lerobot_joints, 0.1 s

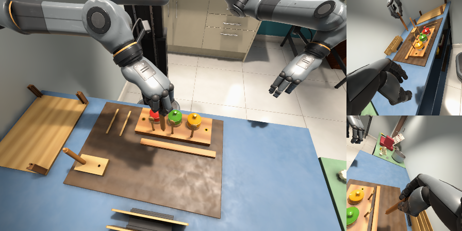R joints 68 33 -73 109 44 -56 47, 524 141 281, 7 7 -100, 64 76 10, 7, tips 17 33 124, 24 55 125, 6 58 125, -13 42 57. L joints -19 44 38 102 82 -91 -61, 355 550 189, 0 1 -100, -72 70 1, 32, tips 17 -23 123, 26 -71 124, 6 -71 124, -13 -40 66. Torso joints 814. Base. Camera 785 184 631, -55 -2 -83, -4 100 0
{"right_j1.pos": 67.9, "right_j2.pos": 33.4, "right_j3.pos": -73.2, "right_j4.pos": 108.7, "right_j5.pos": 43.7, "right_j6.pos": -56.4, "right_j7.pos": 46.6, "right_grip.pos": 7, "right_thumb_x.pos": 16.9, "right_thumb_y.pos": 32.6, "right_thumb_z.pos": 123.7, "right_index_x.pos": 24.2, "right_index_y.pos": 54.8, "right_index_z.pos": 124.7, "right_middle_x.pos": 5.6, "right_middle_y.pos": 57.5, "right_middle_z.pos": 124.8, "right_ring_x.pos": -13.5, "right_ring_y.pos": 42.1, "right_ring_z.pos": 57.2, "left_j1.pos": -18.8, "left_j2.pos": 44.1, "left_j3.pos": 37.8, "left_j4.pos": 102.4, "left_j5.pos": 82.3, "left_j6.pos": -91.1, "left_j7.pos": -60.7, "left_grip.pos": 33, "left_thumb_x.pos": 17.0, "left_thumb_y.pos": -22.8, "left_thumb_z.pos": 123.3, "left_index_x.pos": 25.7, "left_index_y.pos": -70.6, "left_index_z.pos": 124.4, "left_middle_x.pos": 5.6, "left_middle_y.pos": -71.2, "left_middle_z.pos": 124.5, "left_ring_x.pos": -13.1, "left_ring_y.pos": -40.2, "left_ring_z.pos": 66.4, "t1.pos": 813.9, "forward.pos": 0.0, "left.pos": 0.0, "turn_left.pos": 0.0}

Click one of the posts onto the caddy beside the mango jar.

{"right_j1.pos": 70.1, "right_j2.pos": 25.4, "right_j3.pos": -73.7, "right_j4.pos": 105.2, "right_j5.pos": 41.3, "right_j6.pos": -59.8, "right_j7.pos": 50.5, "right_grip.pos": 0, "right_thumb_x.pos": 17.7, "right_thumb_y.pos": 41.9, "right_thumb_z.pos": 121.4, "right_index_x.pos": 24.2, "right_index_y.pos": 51.7, "right_index_z.pos": 123.0, "right_middle_x.pos": 5.6, "right_middle_y.pos": 52.2, "right_middle_z.pos": 122.8, "right_ring_x.pos": -13.5, "right_ring_y.pos": 43.1, "right_ring_z.pos": 56.2, "left_j1.pos": -18.7, "left_j2.pos": 44.1, "left_j3.pos": 37.8, "left_j4.pos": 102.3, "left_j5.pos": 82.3, "left_j6.pos": -91.2, "left_j7.pos": -60.7, "left_grip.pos": 33, "left_thumb_x.pos": 17.1, "left_thumb_y.pos": -22.0, "left_thumb_z.pos": 123.8, "left_index_x.pos": 26.1, "left_index_y.pos": -70.5, "left_index_z.pos": 124.4, "left_middle_x.pos": 5.6, "left_middle_y.pos": -71.2, "left_middle_z.pos": 124.4, "left_ring_x.pos": -13.3, "left_ring_y.pos": -40.7, "left_ring_z.pos": 66.6, "t1.pos": 813.9, "forward.pos": 0.0, "left.pos": 0.0, "turn_left.pos": 0.0}
